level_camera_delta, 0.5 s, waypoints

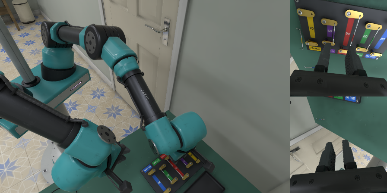R -68 531 266, 43 72 54, -47 69 -54, 19. L 124 593 288, 1 100 8, -82 6 -57, 32. Camera 657, 1 71 70, 100 -1 0

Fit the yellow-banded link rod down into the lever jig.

R597525542500500500500 L550517613523508522500
